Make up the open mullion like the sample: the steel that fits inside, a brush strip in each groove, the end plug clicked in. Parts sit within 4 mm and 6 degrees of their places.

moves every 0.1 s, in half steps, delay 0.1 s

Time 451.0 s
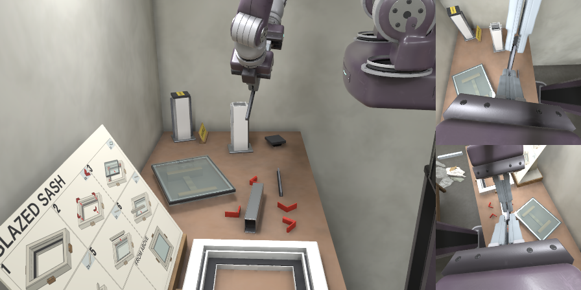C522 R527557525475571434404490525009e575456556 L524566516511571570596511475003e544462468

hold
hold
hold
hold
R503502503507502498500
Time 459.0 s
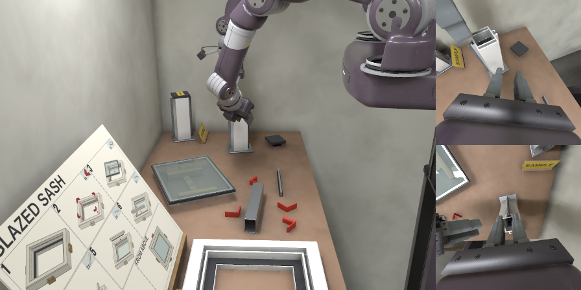C522 R510593589501600501493499600020e549480572 L521606565531566568582517446028e532509502

B484502500
R505496498500500500500 B469503501
R513492494 B457505502
B450506501
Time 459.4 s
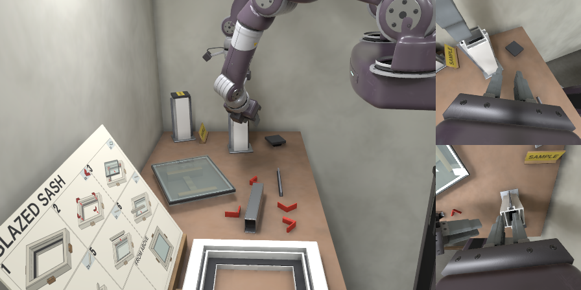C522 R515594587502600501492499600020e555480570 L526607563532566568583516446028e538508499

B449506501
B456505501
B470504501
R486506503 B486502501
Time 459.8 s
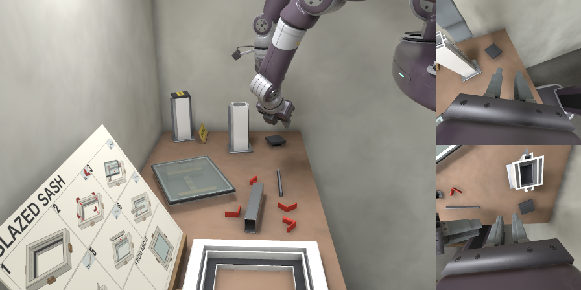C522 R539592577501600501492499600020e575480562 L551605553531566568583517446028e558509491

hold
hold
hold
hold
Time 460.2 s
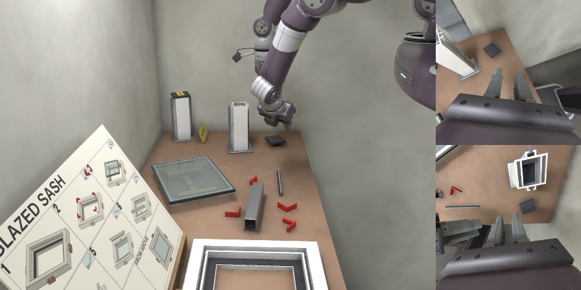C522 R538594577502600501492499600020e578481560 L549607553531566568583516447028e561509490

hold
hold
hold
hold
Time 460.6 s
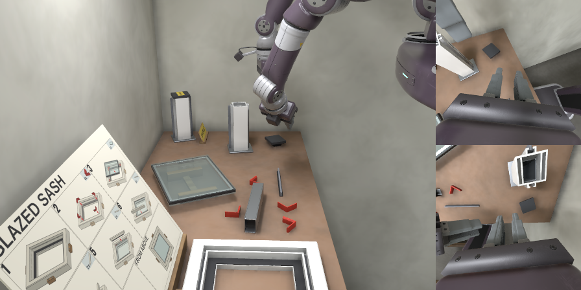C522 R539593577501600501492499600020e578480560 L551606553531566568583517447028e561509490

L498500499
R501498496500500500526 L503498497
R505502487500494500500 L509490482498500499500
R507508477500486500500 L516484463497498497500
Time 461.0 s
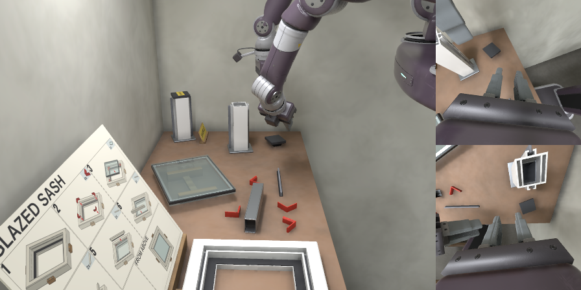C522 R539593577501600501491499600045e578480560 L551606552531566568583516446028e561509490

R506516462500476500500 L523476438496498494500
R504522448500466500500 L529468417492498493500
R504526444499462502500 L532464407491498490500
R506528445499462502500 L535464406489498489500
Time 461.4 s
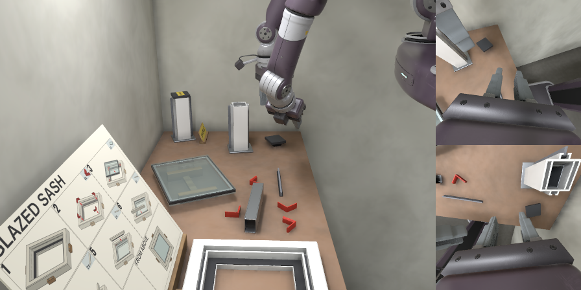C522 R539598568501600501471499596046e576482556 L556600538532568566585511448028e561500484

R506526445500462500500 L537466407489498489500
R506526445500462500500 L537464407491498490500
R506528445497464501500 L537462407491498490500
R506528445497464501500 L537464407489498489500
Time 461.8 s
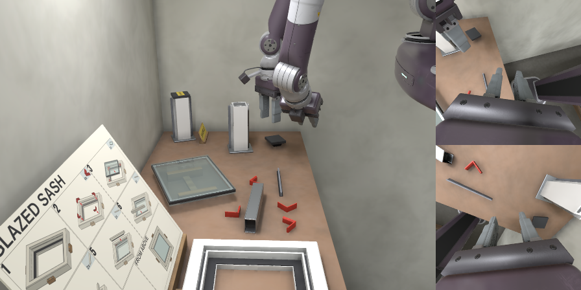C522 R540603557501600502447499585046e573485549 L562594520535570563586502449028e561487474

R506526445500462500500 L537466407490498488500
R506526445500462500500 L534464408491498490500
R506528445497464501500 L528470425492498493500
R505528446497462501500 L522478446492500493500
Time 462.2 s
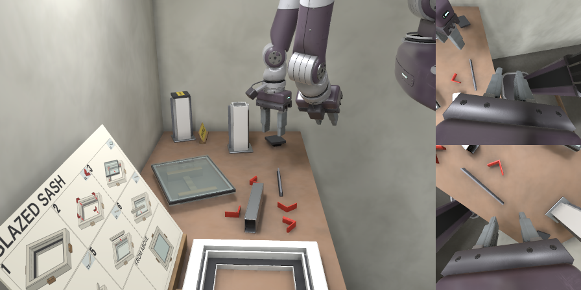C522 R541611543501600501423500564046e570490541 L570585498538571559588492452028e563477461

R507528447500462500500 L515488471
R504526448499464502500
R505526446497464501500
R507526447498464499500
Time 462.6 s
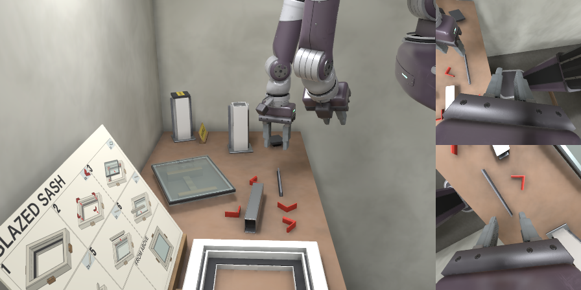C522 R542617531500600501408500539046e568495533 L572583493540572557587489453028e564474456

R506528449498464499500
R506532449497464501500
R506532462499474502500
R503532480500484500500
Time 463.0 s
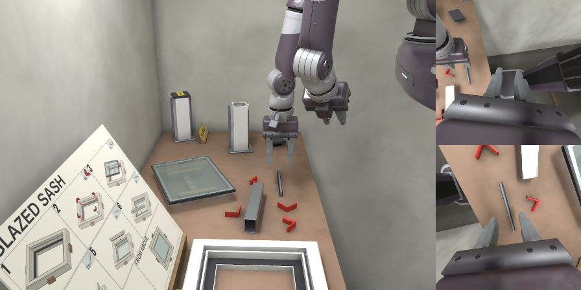C522 R543624520500600500401500513046e568501524 L572583493540572556587488452028e564474456

R503520493
R503506499
L502498501
hold
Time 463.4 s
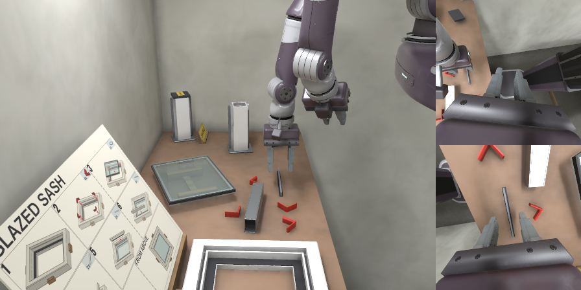C522 R543628518500600501400500508046e567506522 L572583493540572556587488452028e564474456

hold
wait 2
R503498503 L504500501
hold
hold
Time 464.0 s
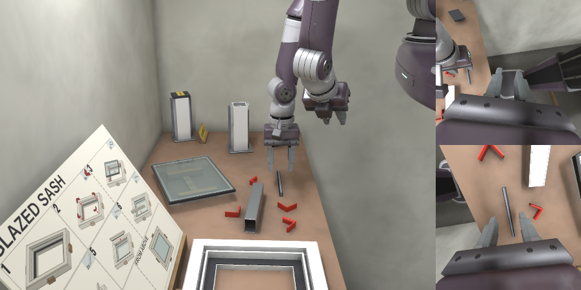C522 R543628518500600500400500509046e567506522 L572583493540572556587488452028e564474456

hold
R502512501499500502482
R502528501
R502540501
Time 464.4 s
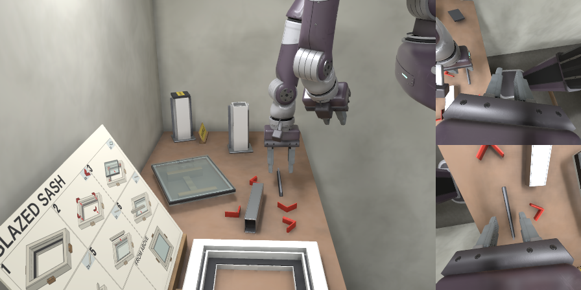C522 R543629519500600500400500509046e567507522 L572583493540572556587488452028e564474456

R501546498500502500500
R501538498
R502524501
R502510501
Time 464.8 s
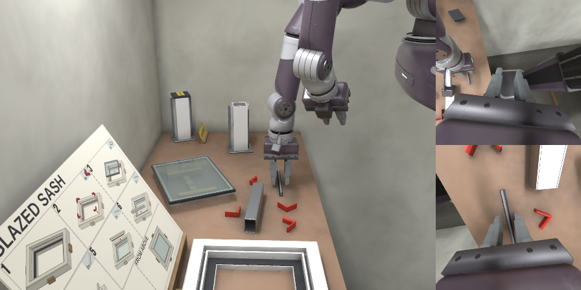C522 R543639518500600500400500509028e566516522 L572583493540572556587488452028e564474456

hold
hold
R502498501500500500472
hold
hold
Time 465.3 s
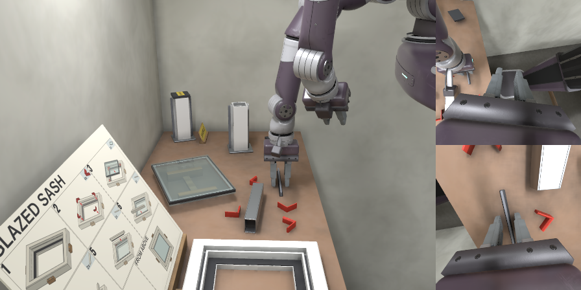C522 R543640518500600500400500509016e566517522 L572583493540572556587488452028e564474456

hold
hold
hold
R502476501
R502450501
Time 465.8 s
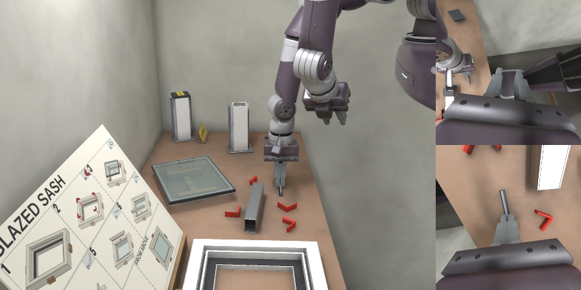C522 R543640519500600500400500509003e566517522 L572583493540572556587488452028e564474456

R504424500497500501500
R508406496491500501500 L502496501
R513402494482502504500 L496484500501496503500
R518404492471504508500 L487466501502492505500
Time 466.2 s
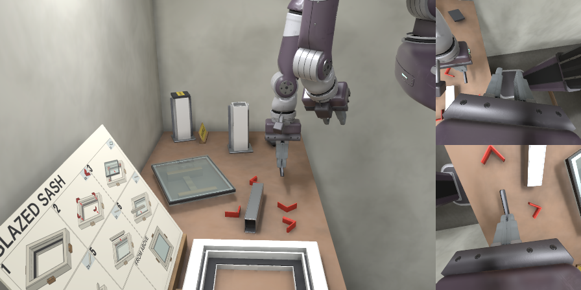C522 R543625518499600497400499509003e568502523 L572583493541572556587488452028e564474456

R521406489466506511500 L474444501505490508500
R523408489464506510500 L464426499507486511500
R523406489464504510500 L458418497506484513500
R522404487462504509500 L456416498506484513500
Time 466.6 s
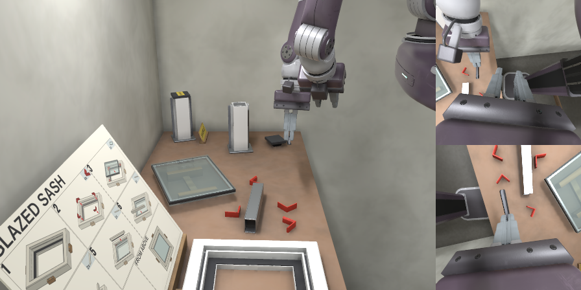C522 R548602516489595471401493515003e581485532 L565569492529572563592497461028e570464452

R520406486462504509500 L458416499508484514500
R519406488462504509500 L457420501508484514500
R521404489464504510500 L468444512505488508500
R521406491464504510500 L477472521504490506500
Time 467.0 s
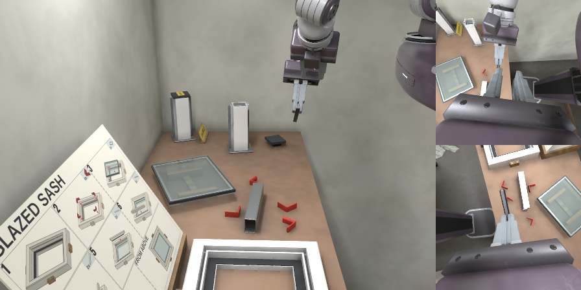C522 R553581513481583448402490520003e594473539 L555552492514571569596508472028e582453448

R516424491469504508500 L490500526502494505500
R511446493479502505500 L502516524
R506470496489500502500 L503512514
hold
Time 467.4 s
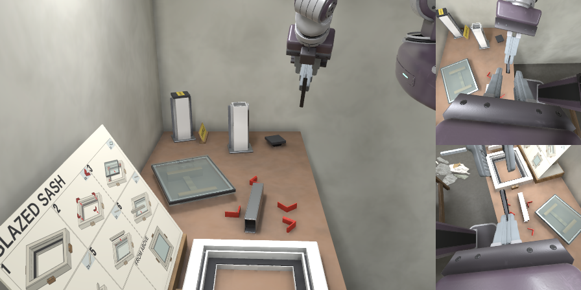C522 R556566512475571434404489524003e603466543 L554553498510571570596510475028e583452450

hold
hold
hold
hold
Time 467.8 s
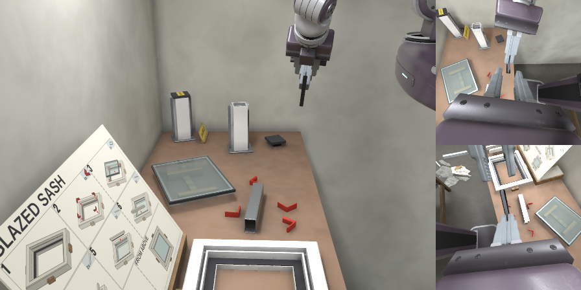C522 R556566512476570433404490524003e604466543 L553553498510571570596510476028e583453450

B501500497
B503498489
L502500501 B506496477
B509494464
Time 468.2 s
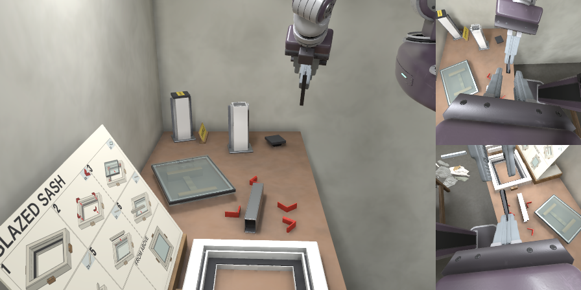C522 R556566513475570434404489526003e604466544 L553553499511571570596510474028e582453451

B512492454
B515489445
B517488437
B518487430
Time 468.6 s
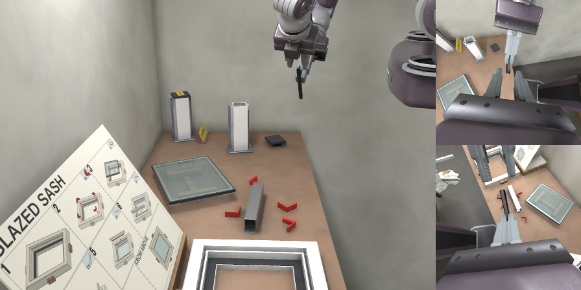C522 R557566533464570438409490541003e609466554 L552553520522571567591510459028e574453465

B519487426
B519486426
B519486426
B519486427
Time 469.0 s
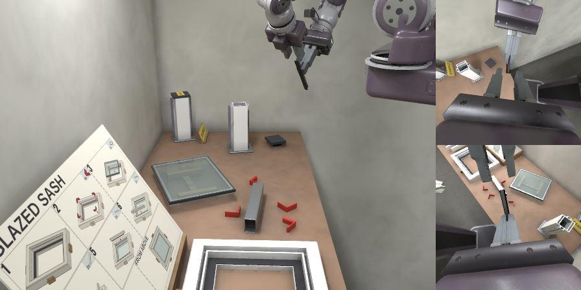C522 R562566557453570447419490558003e618466569 L555553545535571561581510442028e565453489

B518488432
B516489438
B514490447
B512492456
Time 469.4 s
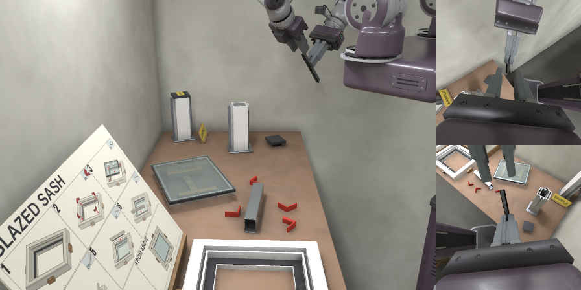C522 R575566583442570459434490575003e631466580 L565553573548571552565510425028e562453514

B509494467
B505496479
B502499491
hold
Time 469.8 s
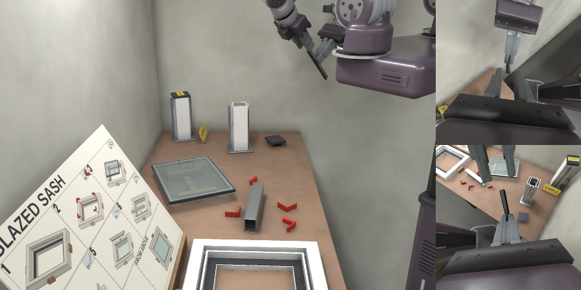C522 R581566592438570464441490580003e638466585 L571553583553571547558510419028e563453526

hold
hold
hold
hold
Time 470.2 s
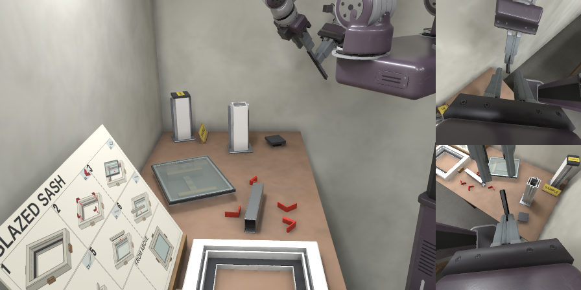C522 R581566591439570464441490580003e638466585 L570553582553571547558510420028e562453526

hold
hold
hold
L504502500
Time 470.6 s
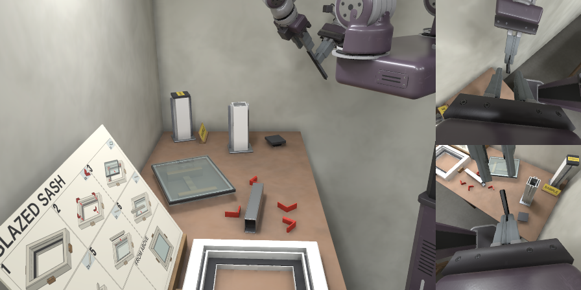C522 R581566591438570464441490580003e638466585 L570553582553571547558510420028e562453526

L507506505
L512512509
L515516510
L514514509
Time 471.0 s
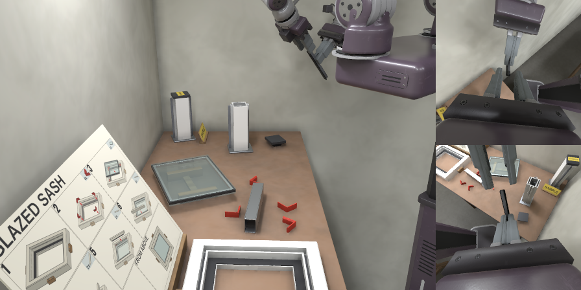C522 R581566591438570464441490580003e638466585 L572554583553571547558510419028e562454528

L509508505
L506502500
L503500497
hold
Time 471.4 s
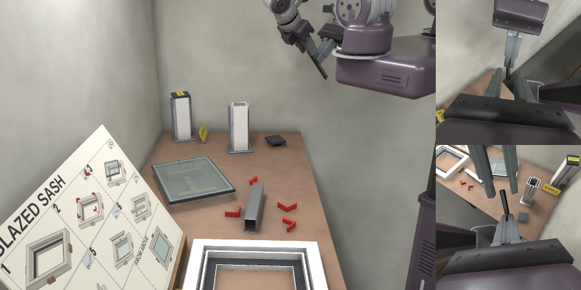C522 R581566591438570464441490580003e638466585 L574557585553571547558510419028e562455530

L501498498502498501472
hold
L501498498500500500500
hold
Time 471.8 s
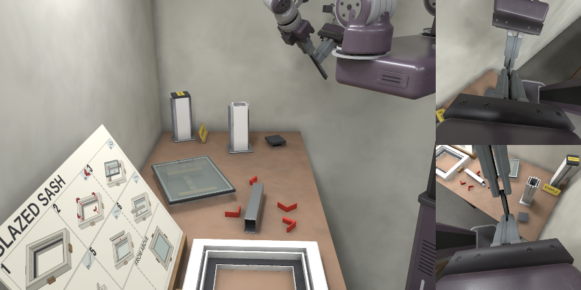C522 R581566591438570464442490580003e638466585 L574557585552570548559511420009e563455530

hold
hold
R503498497500500500525
hold
R501498498
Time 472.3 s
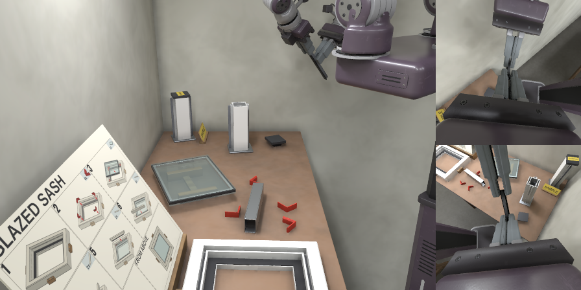C522 R581566591438570464442490581005e638466585 L574557585552571548559511420009e562455530

hold
R507492503 L501502496497500503500
R519480507 L498504495494498511500
R516482502502498501500 L488506493489500517500
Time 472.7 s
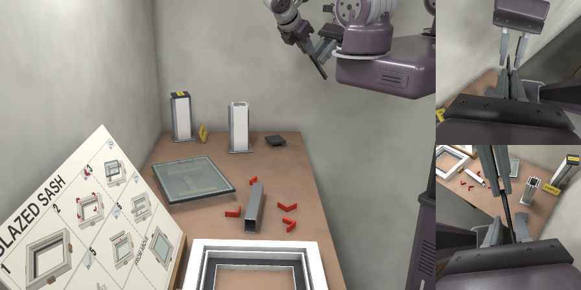C522 R581565592438570464442490581028e638465585 L573557585552571547559510420009e563455530

R500500489504498501500 L472508494485506522500
R478524473506498502500 L455506500484512526500
R458546459506498502500 L438502507483518528500
R446560450506498502500 L431500508486522527500
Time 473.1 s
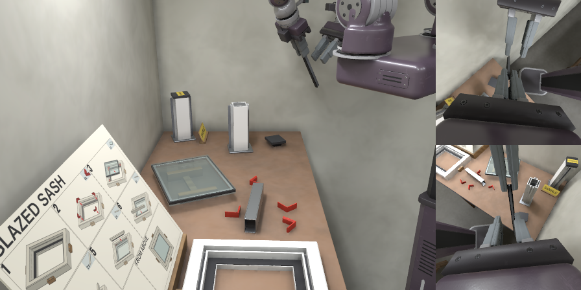C522 R581566589438571465441487579028e638465583 L567559584541583537553511416009e564453531

R443564447508500501500 L428498510486524527500
R444564445510500502500 L428496510486522527500
R448562444507498503500 L429496508486522527500
R447562446507498505500 L431496506486524527500
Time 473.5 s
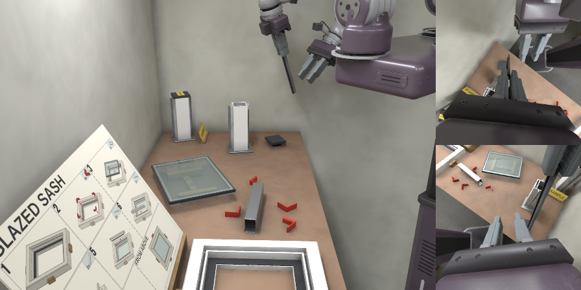C522 R570578580438572468440483578028e628476579 L553559587530592523538511408009e561453535

R447562448509500503500 L431496508486524527500
R445562447509500503500 L431496508486522527500
R445562447507498503500 L431498508486522527500
R455554454506498502500 L444504507487520523500
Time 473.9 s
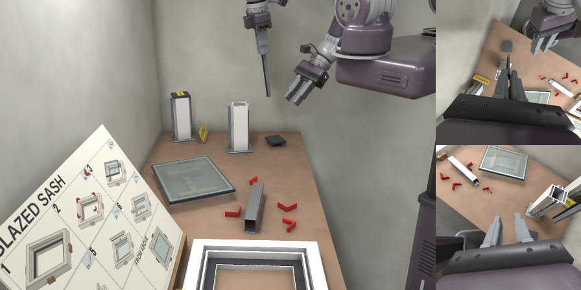C522 R556594567437572472439477576028e618489572 L535558589512599507518505402009e558457540

R466540464505500504500 L464512506492514516500
R481522478503500503500 L484514503497506509500
hold
R501500498
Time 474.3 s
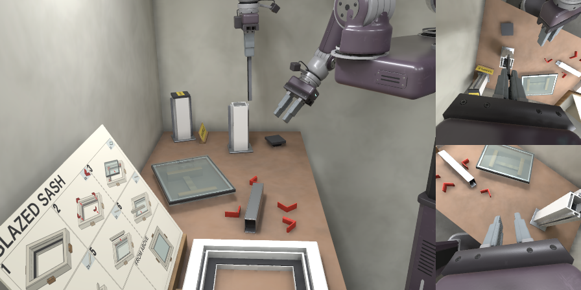C522 R548604559437572473438474574028e613499567 L526560590500600500507500400009e556460544

R502498501
hold
L500500500
L500504500501500498500
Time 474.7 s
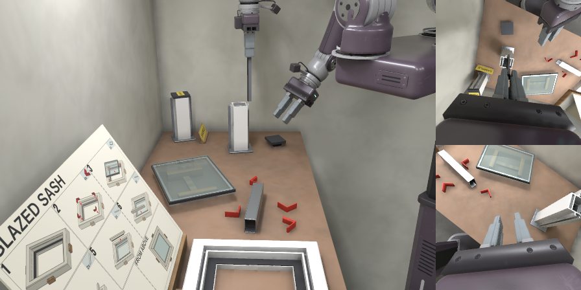C522 R548604559436572473439474574028e613499567 L526560590500600500507500400009e556460544

L500506500
L500508500
L500510500
L503510499
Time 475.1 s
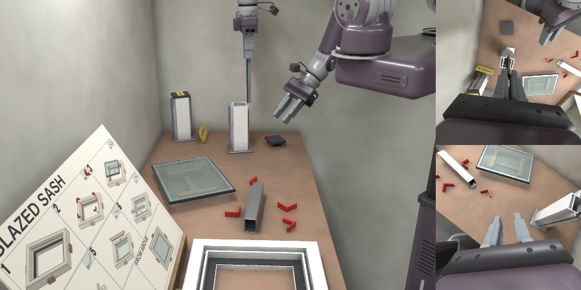C522 R547604559436572473439474574028e613499567 L525562590501600500507500400009e555462545

L503508499
L503506499
hold
L503500499
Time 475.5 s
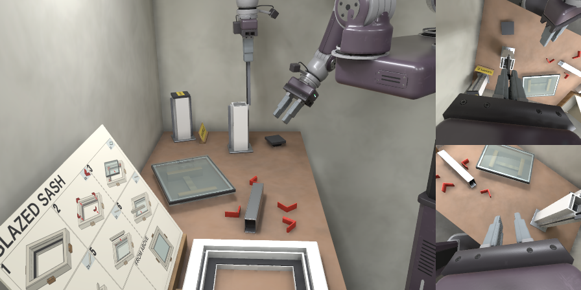C522 R547604559436572473439474574028e613499567 L525564591501600500507500400009e555463545

hold
hold
hold
L503506499
L503518499
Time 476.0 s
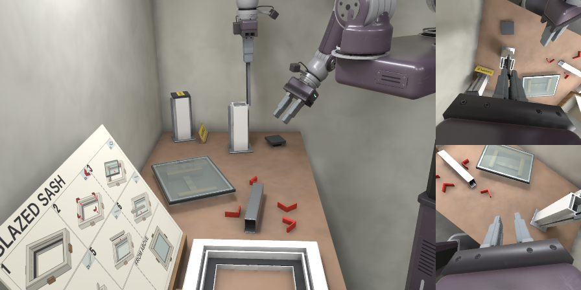C522 R547604559436572473439474574028e613499567 L525565590501600500507500400009e555463545

L503540499
L503560499
L503574499502500501500
L503578499
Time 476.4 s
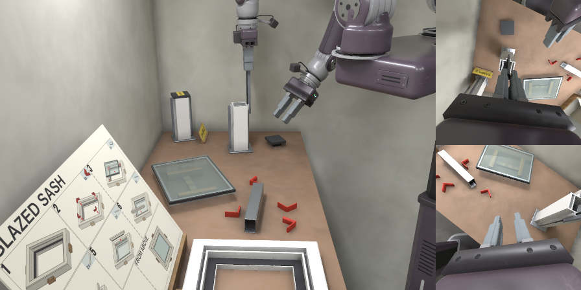C522 R548604559436572473439473574028e613499567 L525574590501600500507500400009e552468549

L503580499
L503580499
L503566499
L503550499
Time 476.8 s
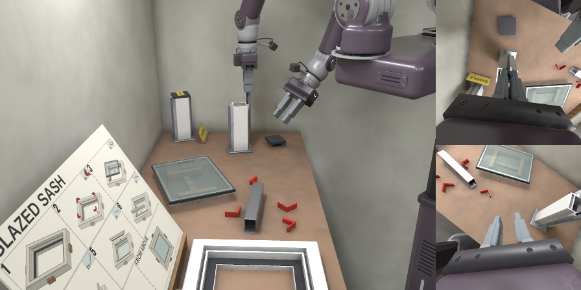C522 R547604559436572473439473574028e613499567 L525590590501600500507500400009e549479554

L503532499
L501514498
L501504498
hold
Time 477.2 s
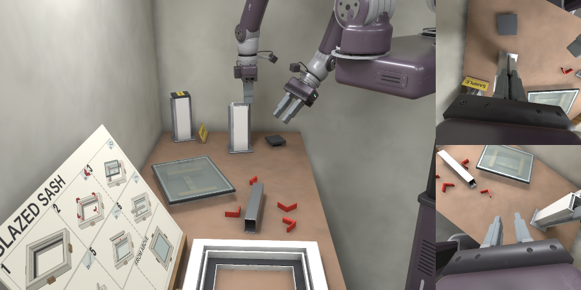C522 R547604559436572473439474574028e613499567 L525600590501600501507501400009e547485557

hold
hold
L502498501500498500511
hold
hold
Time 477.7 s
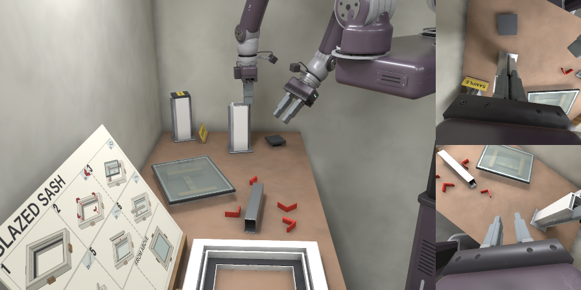C522 R548604559436572473439474574028e613499567 L525600590501600501508501400014e547485557

hold
R508496501 L505488498
R519492505500498500500 L507474498
R541488511499496497500 L520484503500496500500
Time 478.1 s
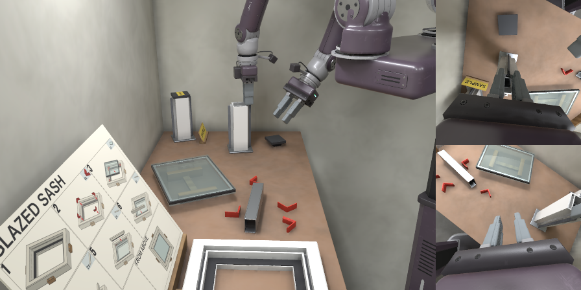C522 R548604559436572473439474574028e613499567 L525599590501600501508501400020e547485556

R561482519497494497500 L543518510499490502500
R574478525497492497500 L561552514497486501500
R576476526497490497500 L568572519500484500500
R565480520497492497500 L568578519500482500540
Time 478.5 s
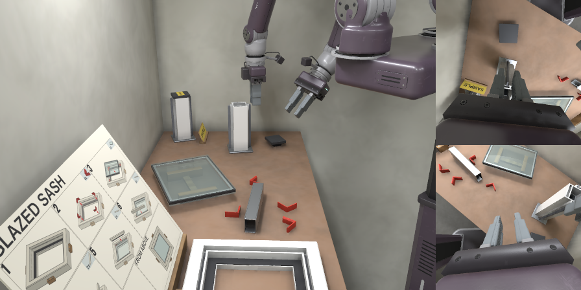C522 R559600563439573470435476572028e618493572 L533603592500600500515500401020e552487560

R548486514497494497500 L568582517500482500540
R528492506 L555574512502486501540
L536562507502490501536
L518538503
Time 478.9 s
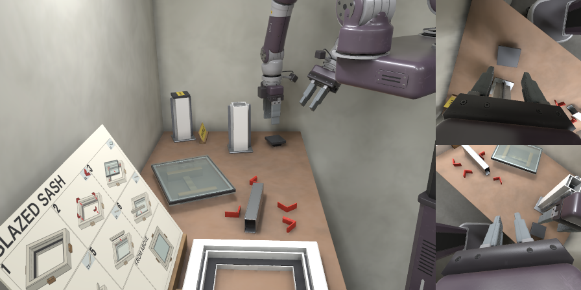C522 R570597567441573466432478570028e623489576 L547621596500600499527499404060e559501567

L506516500
hold
L501498498
hold
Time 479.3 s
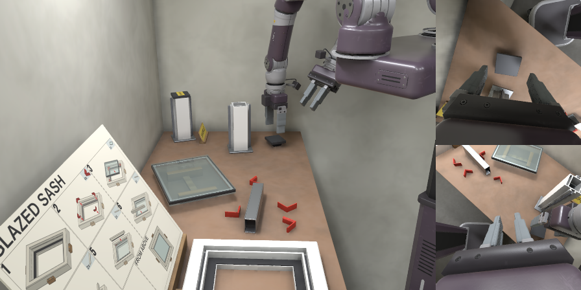C522 R570597567442574466432478570028e623489576 L549626597500600500529500404085e560506569

L503504499
L502516501
L502532501
L501544503
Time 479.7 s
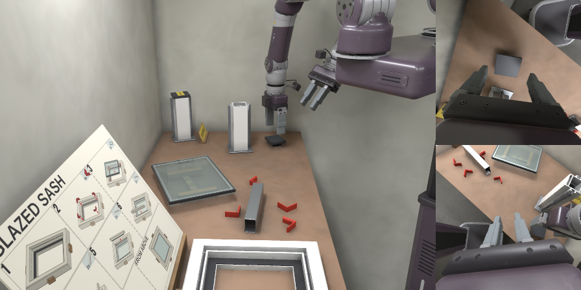C522 R570597567442574466432478570028e623489576 L549628597500600500529500404085e560507569

L502544501
L503530499
L503516499
L501504498
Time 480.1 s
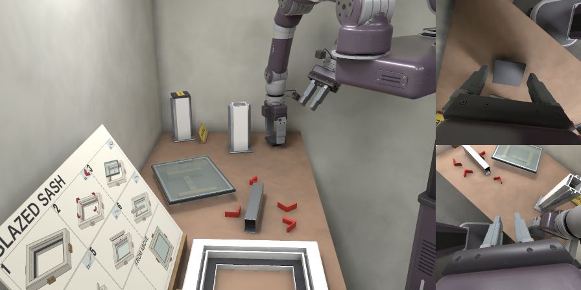C522 R570597567442574466432478570028e623489576 L549637598500600500529500404085e560516570

hold
hold
L501498498500498500460
L501498498500498500460
